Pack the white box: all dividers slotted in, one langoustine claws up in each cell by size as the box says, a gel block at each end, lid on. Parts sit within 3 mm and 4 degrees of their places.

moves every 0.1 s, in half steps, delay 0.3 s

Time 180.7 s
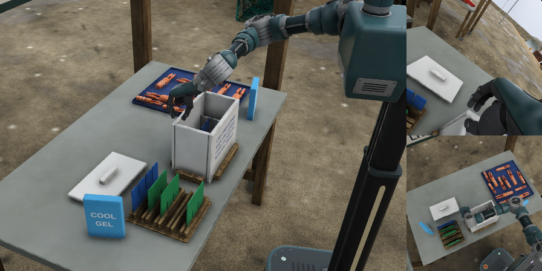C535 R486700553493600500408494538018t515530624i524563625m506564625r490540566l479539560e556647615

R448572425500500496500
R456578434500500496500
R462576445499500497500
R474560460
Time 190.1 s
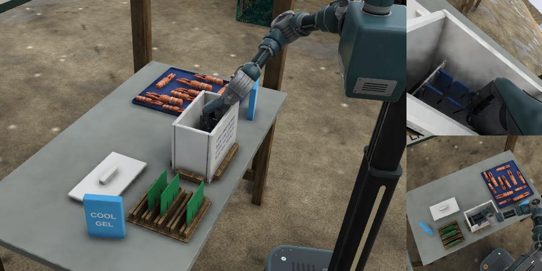C535 R523733591507600494409509541000t515539624i524552625m506553625r490542556l478542551e589652646

Rt501507498i499497499m500497499
Rt500501500i500500501m500499500
Rt500499500i500501500m500501500
Rt500499500i500502500m500502500
Rt500498499i500502499m500503499
Rt500498500i500503500m500503500
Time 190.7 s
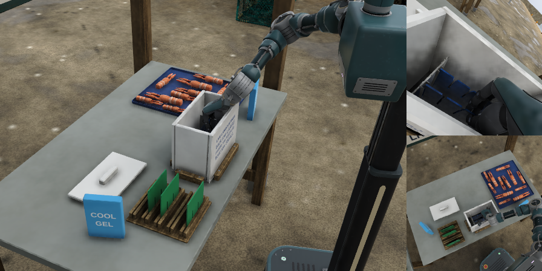C535 R523733591507600494409509541002t515537624i524553626m507554625r490542556l478542551e589652646

Rt500493500i500509500m500508500r500500503l500499503
Rt500494500r500499504
Rt500497500r500497504l501498506
Rt500499500r500499505
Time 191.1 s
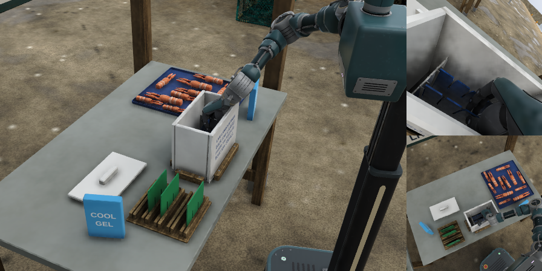C535 R523733591507600494409509541009t515534624i523558625m507558625r490542557l478541552e589652646

R501492498m500503501r500499504l500500503
R501478498r500500504l500500502
R496452500e496474511
R489426503r500500502e495460518
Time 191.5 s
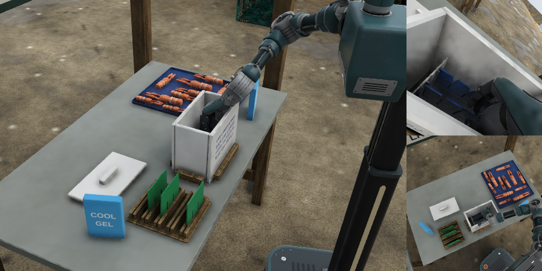C535 R523733591507600494409509541017t515530624i523563626m507562625r490540563l479539558e589652646

R486402504m500499500l501500501e495452520
R491388504e500452521
R492386489l500500501e492456514
R489392471500498500500e475464500
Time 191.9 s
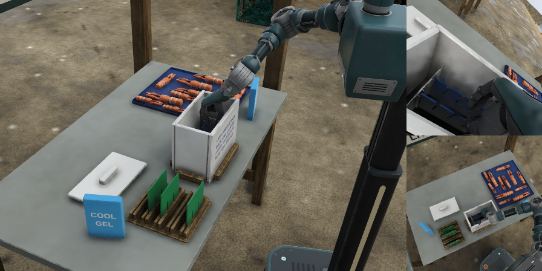C535 R521720592506600494409508541018t515530624i523563626m507564626r490540566l479539559e589645649

R477418439
R464454409502498501500
R454484385
R451498379503500502500
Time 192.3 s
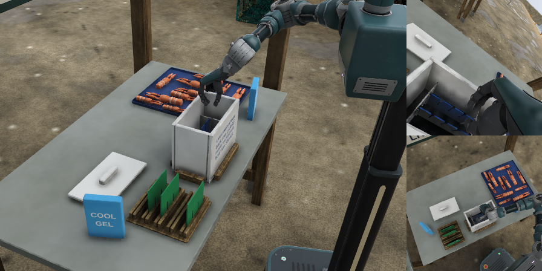C535 R518699588506600494409508541018t515530624i523563626m507563626r490540566l478539560e584638649

R453502380503500504500e415520402
R453504382503498504500e423514400
R455510383503498504500e434514397
R454520385e444518391
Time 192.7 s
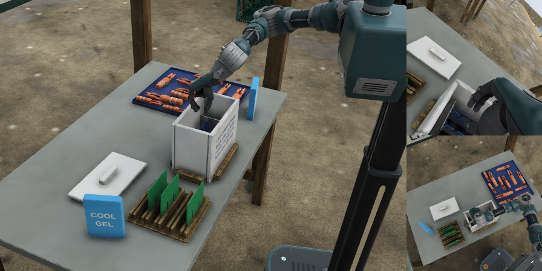C535 R506697561505600496409506540018t515530624i523563626m507563626r490540566l478539560e566644631

R457532389503500504500e456520391
R458546394503498504500e466522392
R462558401503498504500e477526393
R462568408e488528395
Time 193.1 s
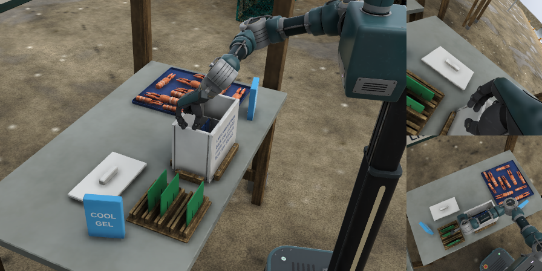C535 R498701542504600498408504540018t515530624i523563626m507563626r490540566l478539560e554647609

R468576418500500504500e498530398
R472580427502500505500e505528402
R481570444
R486550463501498503500
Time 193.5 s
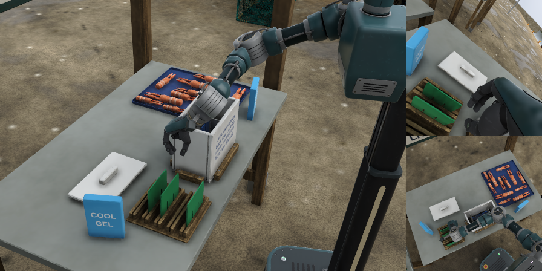C535 R490714523502600499408502539018t515530624i523563626m507563626r490540566l478539560e550652588

R494528483
R498512495
hold
hold
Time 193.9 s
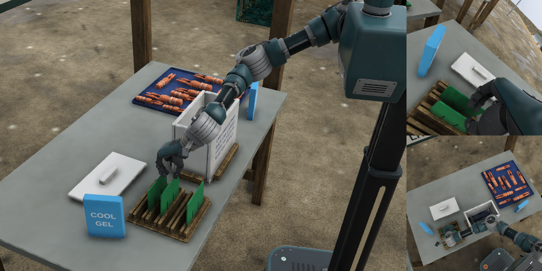C535 R487725514500600500408500538018t515530624i523563626m507563626r490540566l478539560e552656575

R502500501
hold
hold
R502500501
hold
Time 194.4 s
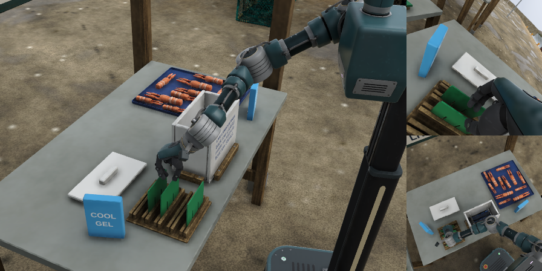C535 R486725514500600500408500538018t515530624i523563626m507563626r490540566l478539560e552656575

R502500501
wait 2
R503508499
R501518498500502500500
R501530498
R502534497
R502532497
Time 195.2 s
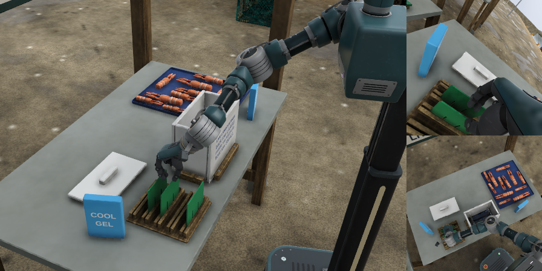C535 R486727515500600500408500539018t515530624i523563626m507563626r490540566l478539560e552657574

R501524498
R502514501
hold
hold
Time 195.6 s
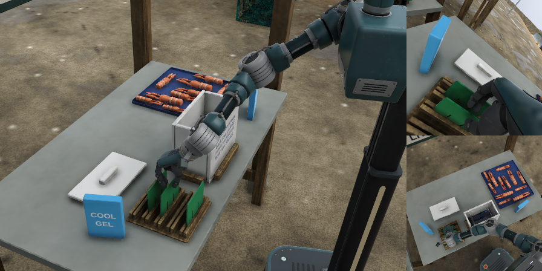C535 R486733514500600500408500539018t515530624i523563626m507563626r490540566l478539560e554659571

hold
Rt500504500i500495500m500494500
hold
Rt500504500i500494500m500494500
Rt500504500i500494500m500494500
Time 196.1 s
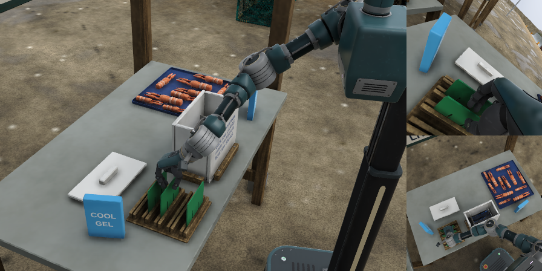C535 R486734514500600500408500539016t515531624i524562626m507562626r490540566l478539560e554659571

Rt500504500i500494500m500494500
Rt500504500i500494499m500495499
Rt500504500
Rt501504499
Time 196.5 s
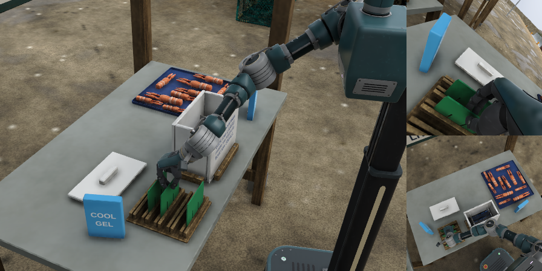C535 R486734514500600500408500539002t515536624i524554626m507553626r490540566l478539560e554659571

Rt501509497i499496499m499495498r500500498l500500498
Rt502514494i498494497m499493496r500500497l501500497
R503490499i498493497
R503476499t501514495i498493497m499492496r500500497l501501497
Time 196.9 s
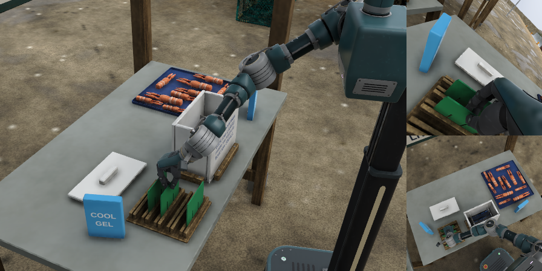C535 R486734514500600500408500539000t515538624i524552626m507552626r490540566l478539559e554659571

R501448498r500500497e485476515
R503418499r500500497l500500498e477464524
R503394499r500500497l500500498e474458527
R503382499e475454528
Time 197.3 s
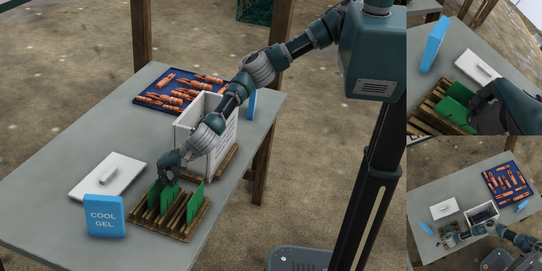C535 R486727514500600500408500539000t515538624i524551625m506551625r491540561l479540555e553658573

R503378499r500501497l500501498e476450523
R503376499e477448517
R505378503500498500500e478446520
R508378511502494501500r499501499l500501498
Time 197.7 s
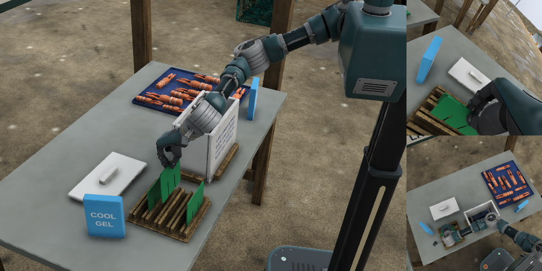C535 R486707514500600500408500539000t515538624i524551625m506551625r491540558l479540553e548648579

R514394528502484501500
R523418549502472501500
R529448567502462501500r500502499
R531474575501458503500e522486613
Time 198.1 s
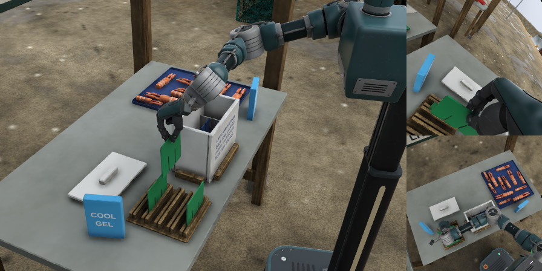C535 R487684517499600500406499535000t515538624i524551625m506551625r490541557l478542551e545638586

R532494573499458502500
R531502572499460502500
R532504570499460502500
R532504570501460503500
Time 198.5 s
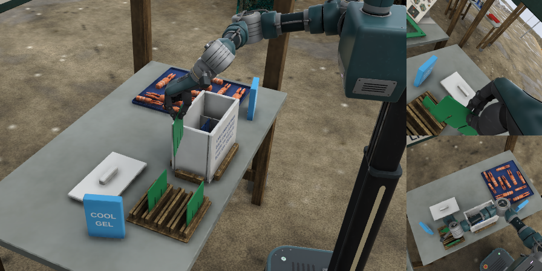C535 R493677531498600500400498508000t515538624i524552625m506551625r490543556l478542551e549635608

R532502570501458503500e557486594
R530502569501458503500
R529502571499458502500
R532504570499460502500
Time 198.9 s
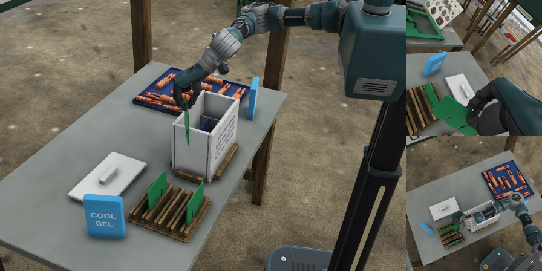C535 R499678546496600499402496480000t515538624i524552625m506551625r490543556l478542551e559635628

R531502572499460502500
R532504570499458502500
R530504569499458502500
R530504569499458502500
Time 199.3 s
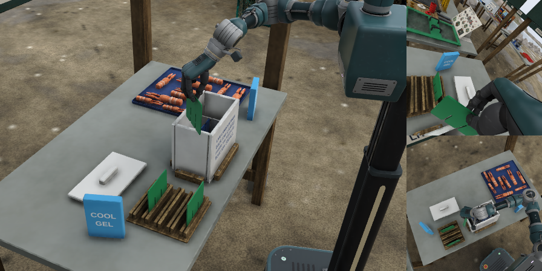C535 R505679561495600498412495453000t515538624i524552625m506551625r490543556l478542551e573632644

R527502563499464502500
R521500548500472500500
R513500526500482500500
R507500508
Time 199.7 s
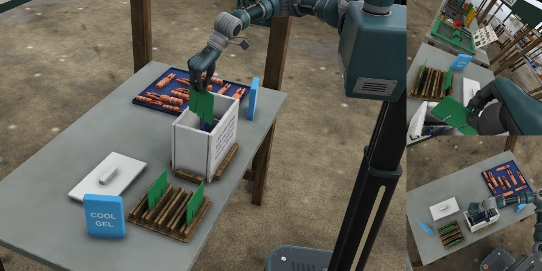C535 R511679576495600495430493429000t515538624i524552625m506551625r490543556l478542551e587628653

R503500499e503490504
Re501490503
hold
hold
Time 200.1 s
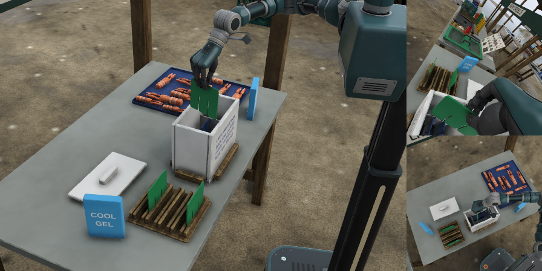C535 R512680579495600495434493425000t515538624i524552625m506551625r490543556l478542551e590627655

hold
R503500495
hold
hold
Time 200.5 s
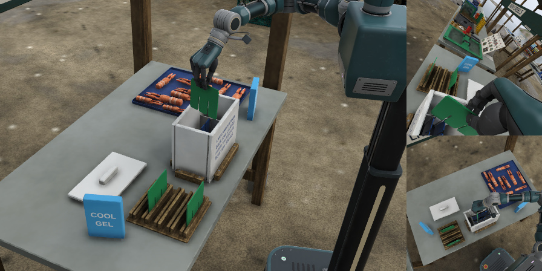C535 R512679579495600495434493425000t515538624i524552625m506551625r490543556l478542551e590626655

hold
R499510497501498498500
R499524497504496497500
R499542497504492497500
R499552497503490499500
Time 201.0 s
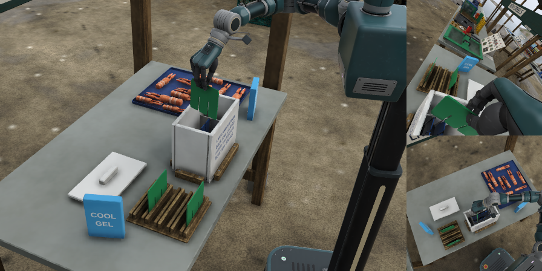C535 R512680579495600495434493425000t515538624i524552625m506551625r490543556l478542551e589627655

R501558498500480500500
R501556498500470500500
R501556498500464500500
R500556496499464502500
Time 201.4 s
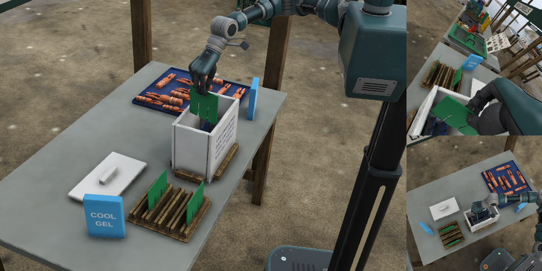C535 R511689579497600496439495421000t515538624i524552625m506551625r490543556l478542551e587630653

R502550497499474502500
R501544498
R503540499502496501500
R502542497
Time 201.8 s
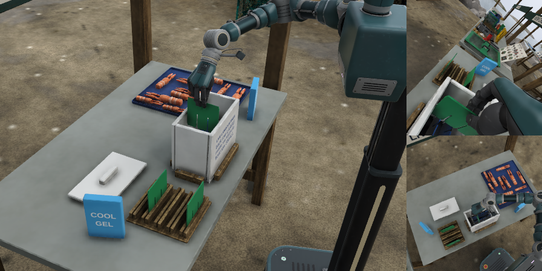C535 R511700579498600495459495409000t515538624i524552625m506551625r490543556l478542551e585637650

R502546497e494516490
R501550498
R501552498
R501554498
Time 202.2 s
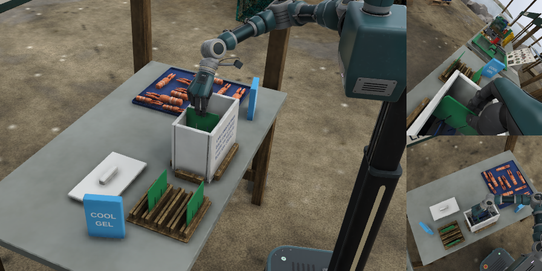C535 R511710578498600496462495408000t515538624i524552625m506551625r490543556l478542551e584640648

R501554498
R501554498
R501552498
R501546498
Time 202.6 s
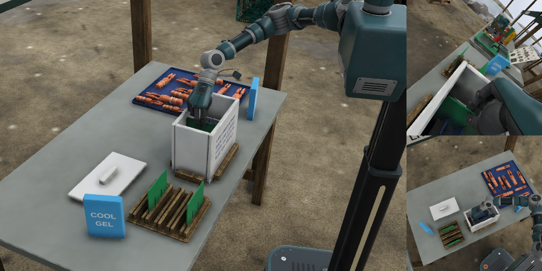C535 R511720579498600496462495408000t515538624i524552625m506551625r490543556l478542551e583645646

R501538498
R501528498
R501516498
hold
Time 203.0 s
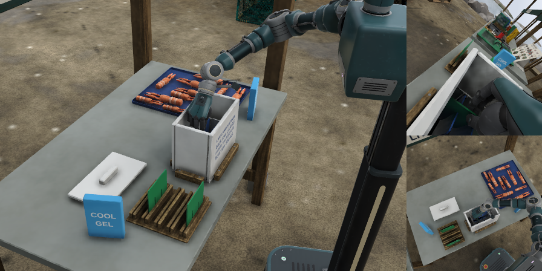C535 R512730579498600496462495408000t515538624i524552625m506551625r490543556l478542551e583651643

hold
hold
Rt500507498i499497499m500497499
Rt501500500i500499500m500499500
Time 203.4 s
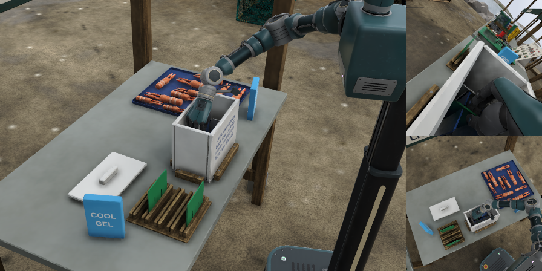C535 R512733579498600496462495408000t515538624i524552625m506551625r490543556l478542551e583652642

Rt500499500i500501500m500501500
Rt500499500i500502500m500502500
Rt500498499m500502499
Rt500498500i500503500m500503500
Rt500493500i500509500m500510500r500498504l500499503
Rt500495500
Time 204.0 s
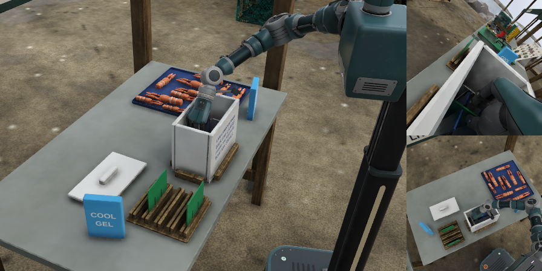C535 R511733579498600496462495408003t515536624i524554625m507553626r490543556l478542551e583652642

Rt500497500r500498507l501498506
Rl500499504
R501492498i500501500r500500504l500500503e496492503
R501478498r500500502l500500502e496484507
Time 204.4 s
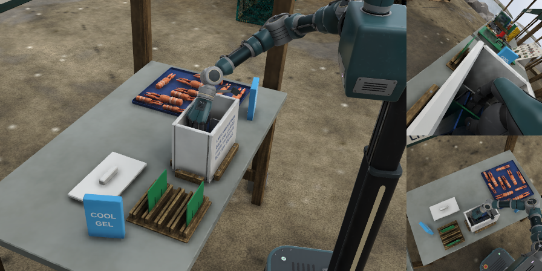C535 R511733579498600496462495408017t515530624i524562625m507562626r490541559l478541553e583652642

R501450498r500500502
R504420497
R504398497l500500501
R505386496r500500501
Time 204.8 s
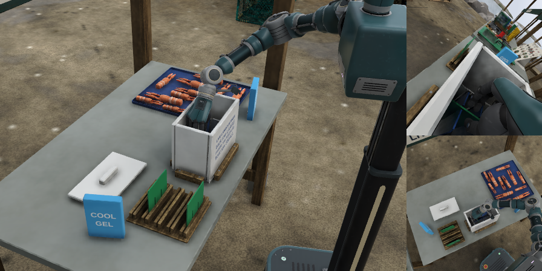C535 R511731579498600496462495408018t515530624i524563625m507563626r490541565l478540558e583649643

R496386486501508498500e496448519
R485396466501520498500l501499501e483448509
R470426442501536498500e466466490
R459462422501548498500
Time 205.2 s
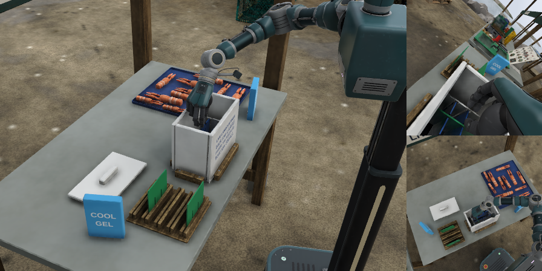C535 R511708578498600496460495408018t515530624i524563625m507563626r490540566l478540559e584639649

R455492413501556498500
R451504411501558498500
R453510412500558500500
R454516415500560500500
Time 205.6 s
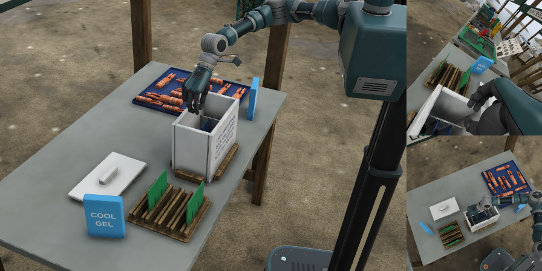C535 R505698567498600497439497421018t515530624i524563625m507563626r490540566l479539560e575635644

R456528418501560498500
R456538423501560498500
R460548425501560498500
R460556427501560498500
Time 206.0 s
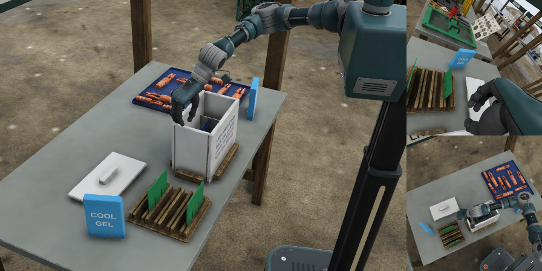C535 R494701548498600499411497455018t515530624i524563625m507563626r490540566l479539560e563643628

R462562428501558498500
R462568428501558498500e474538366
R463568431501558498500e481528359
R465564435501556498500
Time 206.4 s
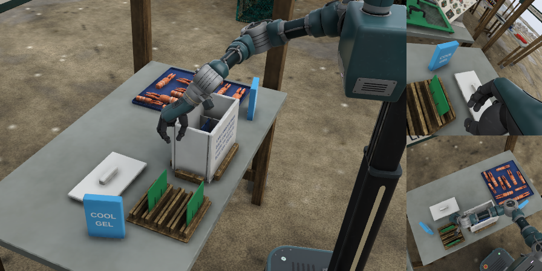C535 R486709535499600500401499489018t515530624i524563625m507563626r490540566l479539560e555653606

R475554447501546498500
R485538462501532498500
R493522480500520500500
hold
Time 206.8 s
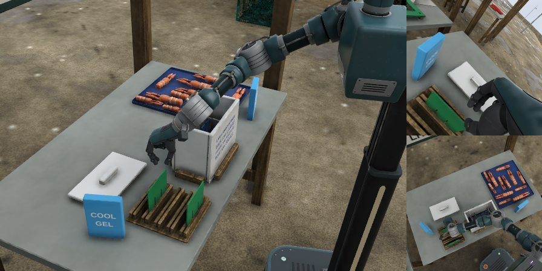C535 R478721522499600500404499527018t515530624i524563625m507563626r490540566l479539560e553658578

hold
hold
hold
hold
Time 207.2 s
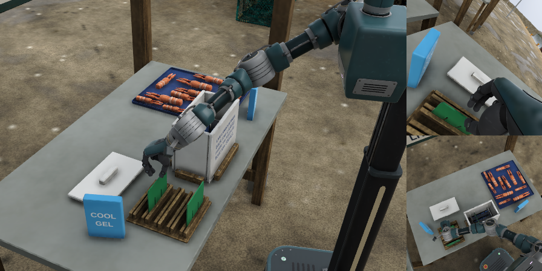C535 R476725518499600500408499538018t515530624i524563625m507563626r490540566l479539560e553658571

R503500499
hold
R502500501
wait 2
R503508502
R503518502
R503530502501502498500
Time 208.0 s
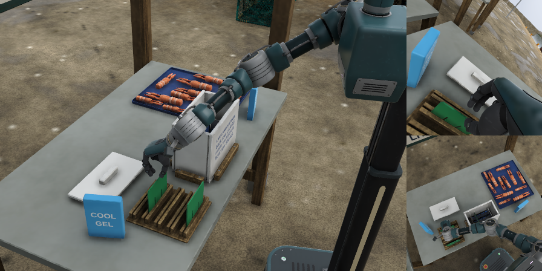C535 R476725518499600500408500538018t515530624i524563625m507563626r490540566l479539560e553658571

R501536498
R501534498
R503526499
R504512500
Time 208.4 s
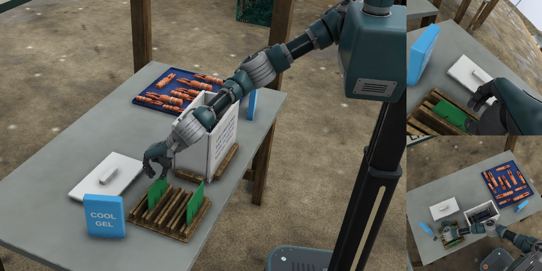C535 R476731519500600500408500539018t515530624i524563625m507563626r490540566l479539560e555659568

hold
R502498501
hold
hold
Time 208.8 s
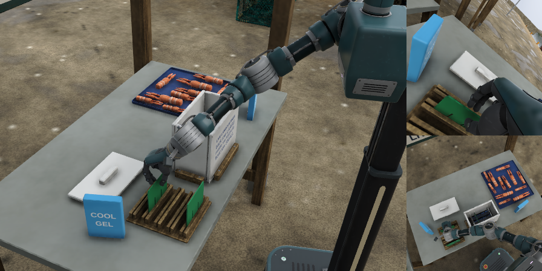C535 R476734518500600500408500539018t515530624i524563625m507563626r490540566l479539560e556660566

hold
hold
hold
R500498500
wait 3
Rt500504500i500495500m500494500
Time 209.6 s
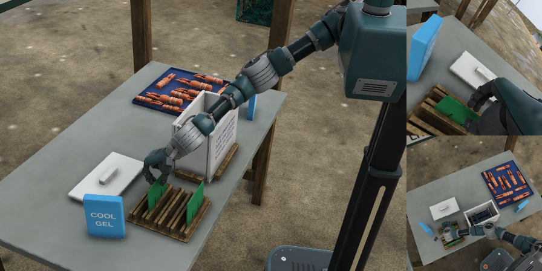C535 R476734519500600500408500539018t515530624i524563625m507563626r490540566l479539560e556660566

hold
Ri500494500m500494500
Rt500504501i500494500m500494500
Ri500494500m500494500
Rt500505500i500494500m500494500
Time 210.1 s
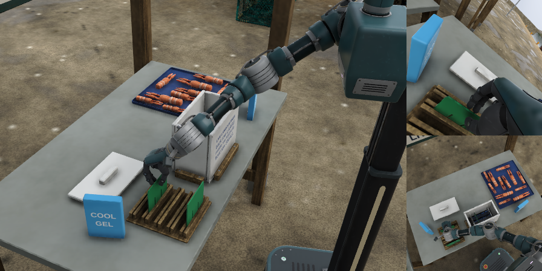C535 R476734519500600500408500539009t515534624i524558626m507558626r490540566l479539560e556660566

Rt500507499
Rt500505499i499498499m499498499
Rt501510497i499496498m499496497r500500498l500501498
Rt501515495i498494497m499493496r500500497l501500497
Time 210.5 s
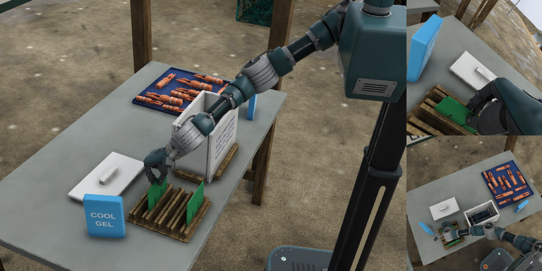C535 R476734519500600500408500539001t515537625i524553626m507552626r490540566l479539560e556660566

R503490499t501516494i498493497m499492496r500500497l501500497
R504474500i498492497m499491496r500500497l501500497
R503446499r500500497e484480528
R503418499r500500497l500500498e472460537
